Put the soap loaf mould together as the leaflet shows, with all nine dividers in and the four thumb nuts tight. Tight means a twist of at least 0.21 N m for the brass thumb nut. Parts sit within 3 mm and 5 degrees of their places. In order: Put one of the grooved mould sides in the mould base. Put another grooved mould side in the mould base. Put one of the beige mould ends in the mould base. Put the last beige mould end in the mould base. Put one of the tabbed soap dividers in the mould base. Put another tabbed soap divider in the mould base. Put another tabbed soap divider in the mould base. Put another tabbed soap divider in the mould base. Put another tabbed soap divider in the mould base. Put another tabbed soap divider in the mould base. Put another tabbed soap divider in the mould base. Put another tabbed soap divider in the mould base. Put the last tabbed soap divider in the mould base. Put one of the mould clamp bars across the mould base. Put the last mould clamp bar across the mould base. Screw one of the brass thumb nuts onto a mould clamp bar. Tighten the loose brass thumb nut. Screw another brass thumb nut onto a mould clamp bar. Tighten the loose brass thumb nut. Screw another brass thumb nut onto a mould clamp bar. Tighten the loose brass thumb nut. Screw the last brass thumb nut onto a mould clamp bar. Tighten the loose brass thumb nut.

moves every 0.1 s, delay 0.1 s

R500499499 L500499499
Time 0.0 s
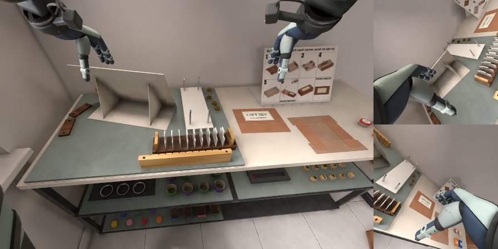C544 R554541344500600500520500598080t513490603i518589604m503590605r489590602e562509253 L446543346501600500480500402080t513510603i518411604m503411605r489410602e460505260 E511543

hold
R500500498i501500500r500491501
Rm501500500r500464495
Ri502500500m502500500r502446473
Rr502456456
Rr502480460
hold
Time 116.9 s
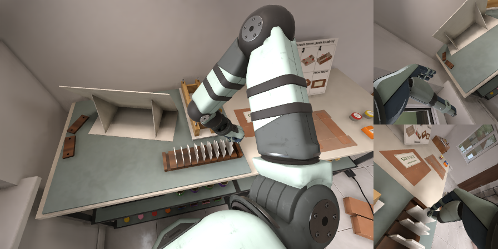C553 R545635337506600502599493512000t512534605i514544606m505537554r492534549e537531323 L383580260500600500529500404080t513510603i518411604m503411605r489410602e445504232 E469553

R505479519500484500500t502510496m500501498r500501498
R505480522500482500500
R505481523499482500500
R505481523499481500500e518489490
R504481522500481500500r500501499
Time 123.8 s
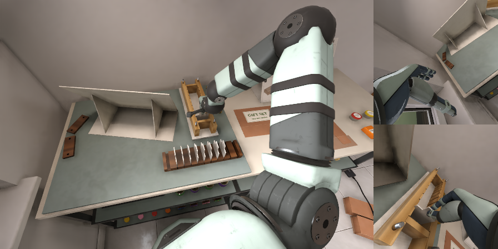C553 R518639372501599511490489599000t514534605i514544606m505538552r492536546e553535325 L383580260500600500529499404080t513510603i518411604m503411605r489410602e445504232 E469553

hold
R500500498
hold
R500500499
hold
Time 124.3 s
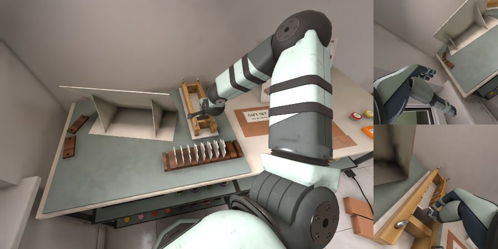C553 R518640372501599511490489599000t514534605i514544606m505538552r492536546e553536325 L383580260500600500529500404080t513510603i518411604m503411605r489410602e445504233 E469553

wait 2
Rt501505498i500495498
Rt501500500i500499500
Rt500499500i500501500
hold
Rt500499500i500500499
Rt500499500i500502500
Rt500495499i499510500m500500501
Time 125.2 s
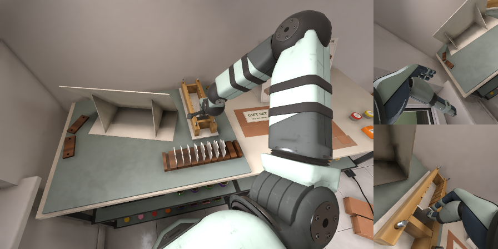C553 R518640372501599511490489599000t513531605i514544606m505538552r492536546e553536325 L383580260500600500529499404080t513510603i518411604m503411605r489410602e445504232 E469553

Rt500493499i499512498m500499504r500499504
Rt500495500i499509498m500498506r500497505
Rt500498500i500503499m500498505r500498506
Ri500499501m500500505r500499505
Rt500501500r500500504
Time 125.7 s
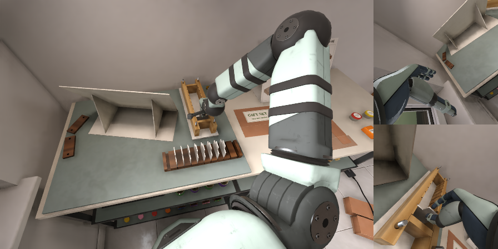C553 R518640372501599511490489599007t513526604i513554605m505535558r492533552e553536325 L383580260500600500529500404080t513510603i518411604m503411605r489410602e445504232 E469553

Rm500501503
hold
R501494498500501500500
R502486496500503500500m500500501
R504484491500508500500
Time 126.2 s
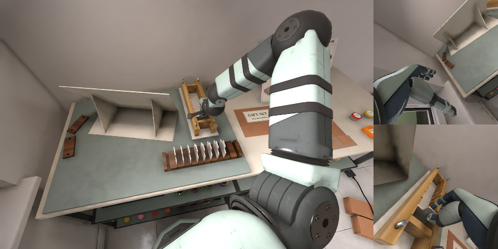C553 R518639372501599511491489599006t513526604i513553605m505536562r492534555e553534324 L383580259500600500529499404080t513510603i518411604m503411605r489410602e445504232 E469553

R506489486500514500500
R507494484500518500500
R507497484499520500500
R508497484499520500500
R509497483500520500500
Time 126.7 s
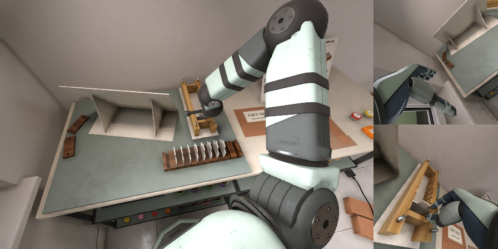C553 R521634365503599510519490598006t513526604i513553605m506536562r492534555e542530322 L383580260500600500529499404080t513510603i518411604m503411605r489410602e445504233 E469553

R509497482500519500500
R508497483499519500500
R508497484499520500500
R508497484500520500500
R508497483500519501500e491501499
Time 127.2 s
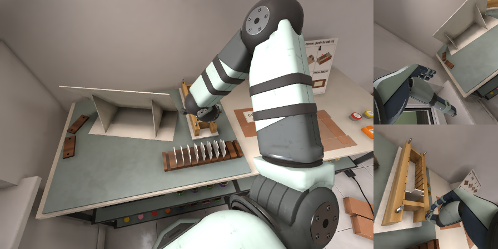C553 R526633356506600508555490583006t513526604i513553605m506536562r492534555e533529321 L383580260500600500529500404080t513510603i518411604m503411605r489410602e445504233 E469553

R508497483500519501500e495501500
R509497483499519500500
R509497484499519500500
R508497484500519500500
R508497484500519501500
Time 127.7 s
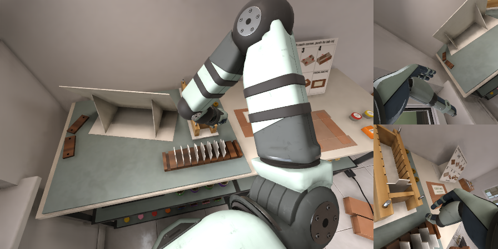C553 R530632348506600505578492562006t513526604i513553605m506536562r492534555e530529320 L383580260500600500529500404080t513510603i518411604m503411605r489410602e445504233 E469553

R508497483500519501500
R508497483500519500500e496497497
R508497483500520500500e494495495
R508496484500520500500e499496497
R508498484500519500500e504499500
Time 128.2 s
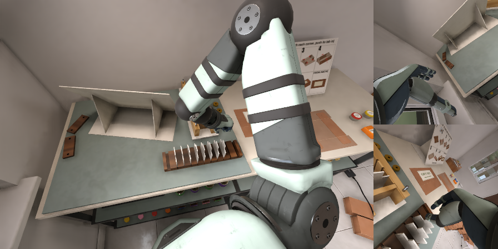C553 R534630340507600504595493530006t513526604i513553605m506536562r492534555e530527319 L383580260500600500529499404080t513510603i518411604m503411605r489410602e445504233 E469553

R508501484500519501500
R508507486500514501500
R506514489500507500500
R504515493
hold
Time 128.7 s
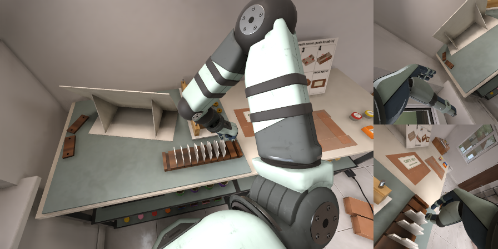C553 R537634333506600502600493507006t513526604i513553605m506536562r492534555e531530321 L383580260500600500529500404080t513510603i518411604m503411605r489410602e445504232 E469553

hold
hold
R501500498
hold
hold
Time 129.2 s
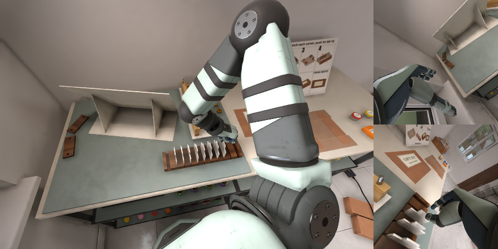C553 R538635333507600502600493507006t513526604i513553605m506536562r492534555e531531322 L383580260500600500529500404080t513510603i518411604m503411605r489410602e445504233 E469553

hold
R501505500499501501500
R501511500
R501514499
R501513499
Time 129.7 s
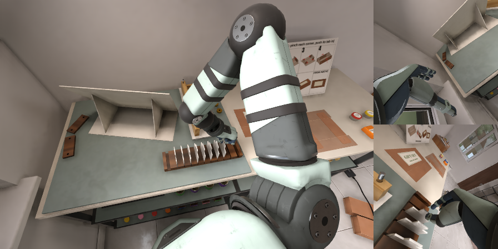C553 R538640333506600501600494506006t513526604i513553605m506536562r492534555e530534324 L383580260500600500529500404080t513510603i518411604m503411605r489410602e445504232 E469553

R500509499
R500504499
R500501499
hold
hold
hold
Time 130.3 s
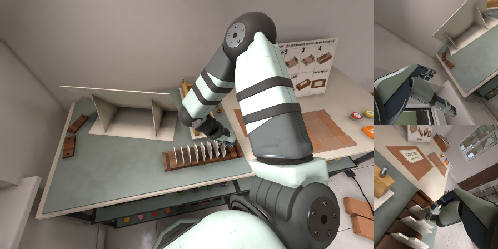C553 R538642333506600501600494506006t513526604i513553605m506536562r492534555e529536325 L383580260500600500529500404080t513510603i518411604m503411605r489410602e445504232 E469553

hold
Rt500503500i500497500
Rt500505500i500495500
Ri500495500
Rt499505500i500495500
Rt500504500i501495500
Rt500504500i501494500
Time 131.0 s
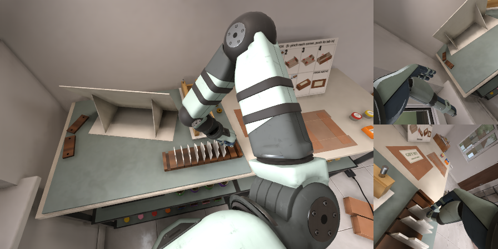C553 R538642333506600501600494506000t513532605i514546606m506536562r492534555e529536325 L383580260500600500529500404080t513510603i518411604m503411605r489410602e445504232 E469553

Rt500504500
Rt501504498i501495498m500500499
Rt501509496i501492496m500500497r500500498
Rt501511496i501493497
Rt501514496i501492497m500500497r500500497
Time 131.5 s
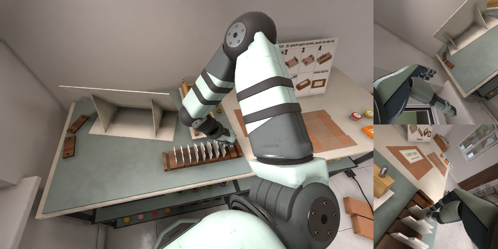C553 R538642333506600501600494506000t512531605i514542605m506536560r492534554e529536325 L383580260500600500529500404080t513510603i518411604m503411605r489410602e445504232 E469553

R501493499t501513496m500500497
R501480500r500500498
R501471501500498500500
R503470502500494500500t502513496m500500497r500500498
R504475503500489500500
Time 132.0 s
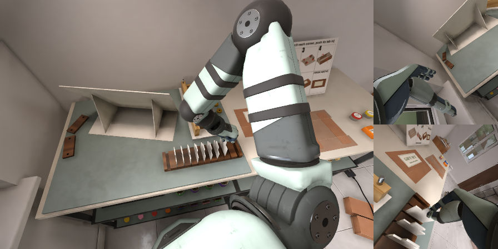C553 R539630334506600502599494512000t512532605i514542605m506537556r492534551e533528320 L384580260500600500529500404080t513510603i518411604m503411605r489410602e445504232 E469553

R504481503499484500500r500500498
R504485504499482500500m500501498r500500498
R505488505499482499500
R505488505500482499500e511491493
R504488505500481500500r500501499e514491493
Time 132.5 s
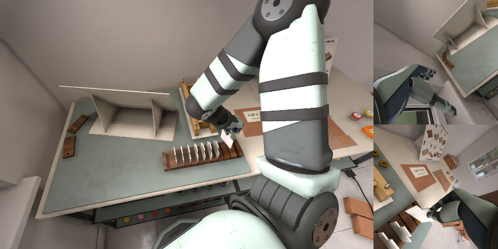C553 R541624336507600502591493540000t512532605i514542605m506538553r492534548e537520314 L383580260501600500529499404080t513510603i518411604m503411605r489410602e445504233 E469553

R503488506499481500500
R503488507499481500500
R502489507500482500500
R501490508500482499500i501493498m500500499r500501499
R500490509500481499500
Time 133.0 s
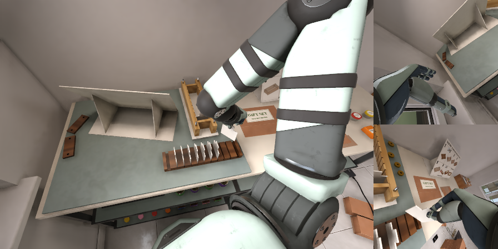C553 R541618341507600503572493569000t512532605i514542605m506538553r492535547e546516309 L383580260500600500529500404080t513510603i518411604m503411605r489410602e445504233 E469553

R499490509500481499500
R497490512500482500500
R495490517500482500500
R490491523500481500500e523506500
R483494530500481499500t503512496i502490497r500501500e516509506
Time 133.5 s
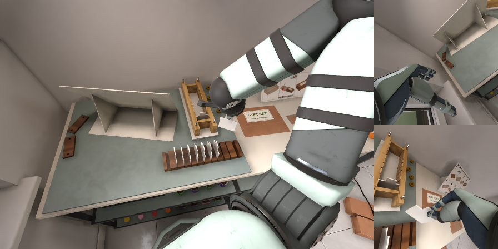C553 R539613349507600504545493589000t512533605i514544606m506538552r492536547e558515307 L383580260500600500529500404080t513510603i518411604m503411605r489410602e445504233 E469553

R477497534501482499500
R474501535501482499500
R472503534501481500500
R472504532500481500500
R475505530501482500500
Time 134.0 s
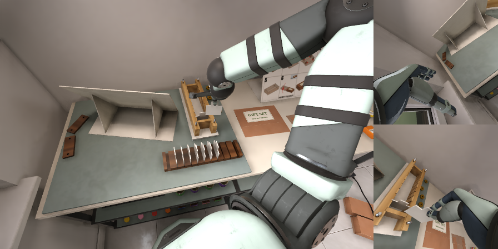C553 R524614369507600507510493599000t513533605i515544606m506538552r492536547e559521312 L383580260500600500529500404080t513510603i518411604m503411605r489410602e445504232 E469553

R476507529501483500500
R481510523501486500500
R487514514500492500500
R493515506500497500500
R497513502
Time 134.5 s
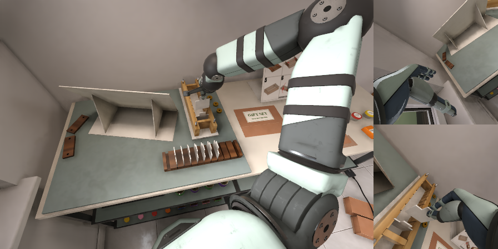C553 R517620378507599508493492599000t513533605i515544606m506538552r492536547e556527319 L383580259500600500529499404080t513510603i518411604m503411605r489410602e445504232 E469553

R499509499
hold
hold
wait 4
R501499499
hold
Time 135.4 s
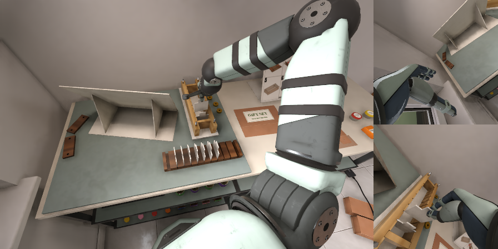C553 R516622378506599508493492599000t513533605i515544606m506538552r492536547e555529320 L383580260500600500529499404080t513510603i518411604m503411605r489410602e445504232 E469553

hold
R500499499
hold
R499499499500502499500t503513495
R499500499501503498500
R500501499
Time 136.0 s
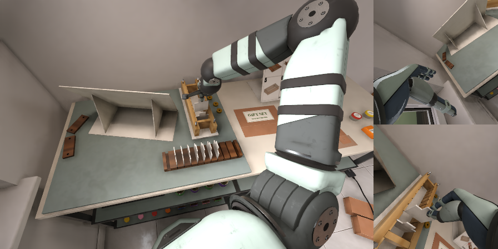C553 R516622378508599509495492600000t513533605i515544606m506538552r492536547e553528320 L383580260500600500529500404080t513510603i518411604m503411605r489410602e445504232 E469553

R500501499500501499500
hold
hold
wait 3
R501500499
R501500498
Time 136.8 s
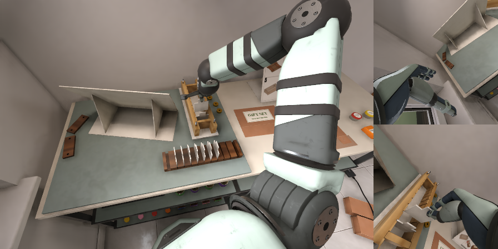C553 R516623378509599508496492600000t513533605i515544606m506538552r492536547e552529321 L383580260500600500529500404080t513510603i518411604m503411605r489410602e445504232 E469553

R501501498
R500502499
R499503499
R499502499
R499501498
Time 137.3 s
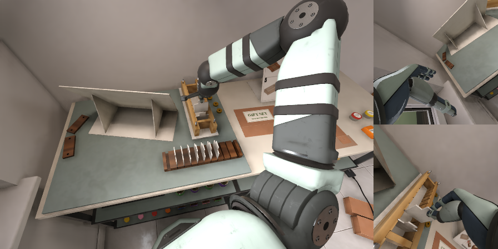C553 R516625378509599508496492600000t513533605i515544606m506538552r492536547e552529321 L383580260500600500529499404080t513510603i518411604m503411605r489410602e445504232 E469553

R499502498
R500503499
R501503499
R501502499
hold
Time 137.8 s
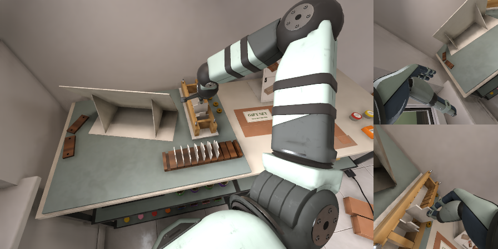C553 R516626378509599508496492600000t513533605i515544606m506538552r492536547e551530322 L383580259500600500529499404080t513510603i518411604m503411605r489410602e445504232 E469553

hold
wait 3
R501507499500499501500
R502515499500499502500e506513508
R503519500500500503500e506515509
R503520500500500504500
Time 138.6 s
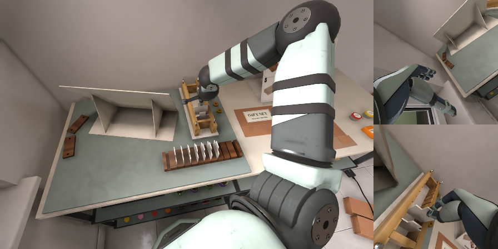C553 R516630378507599508495492600000t513533605i515544606m506538552r492536547e553534324 L383580260500600500529500404080t513510603i518411604m503411605r489410602e445504233 E469553

R503519499499500503500
R502517499499500502500
R501512499500500502500
R501506499
hold
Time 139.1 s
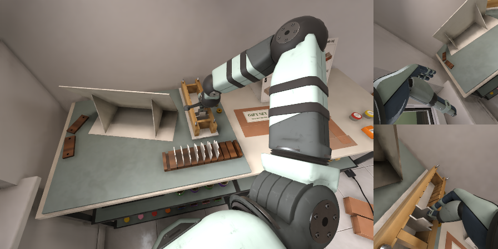C553 R517639378502600507496493600000t513533605i515544606m506538552r492536547e554539327 L383580259500600500529499404080t513510603i518411604m503411605r489410602e445504232 E469553

hold
hold
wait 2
Rt502506498i500495499
Rt500501500i500501500
Rt500499500
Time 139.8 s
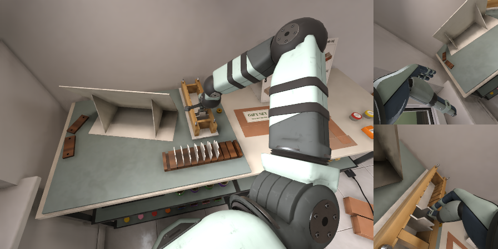C553 R517639378502600507496493600000t513533605i515544606m506538552r492536547e554539327 L383580259500600500529500404080t513510603i518411604m503411605r489410602e445504232 E469553

hold
Rt500499500i500500501
Rt500499499i500501500
Rt500495500i499505500m500500501
Rt500493500i499507500m500499505r500499504
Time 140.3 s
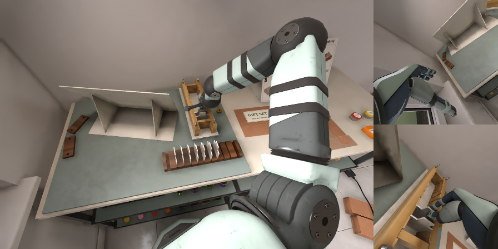C553 R517639378502600507496493600000t513531605i515545606m506538552r492536547e554539327 L383580259500600500529499404080t513510603i518411604m503411605r489410602e445504232 E469553

Ri498512500m500498506
Rt500498500i499508500m500499506r500499504
Ri499502498m500500505r500499504
Rt500501500m500500502r500499504
Rm500500502r500499504
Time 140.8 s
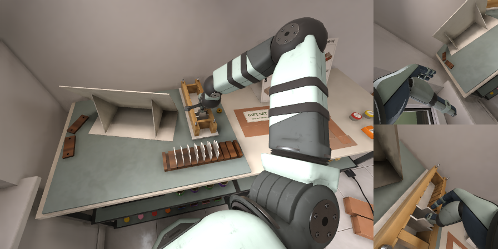C553 R517639378502600507496493600006t513526605i513553606m506536560r492535552e554539327 L383580259500600500529499404080t513510603i518411604m503411605r489410602e445504232 E469553

hold
hold
Rm500501501
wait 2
R500492498
R501479496
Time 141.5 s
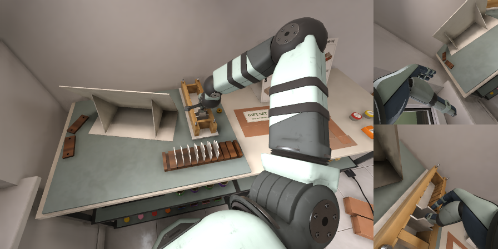C553 R517638378502600507496493600005t513526605i513552605m506537562r492534556e554538326 L383580259500600500529499404080t513510603i518411604m503411605r489410602e445504232 E469553

R502475491500504500500
R504481485500510500500
R505490481499515500500
R505496480499518500500
R505500480500519500500
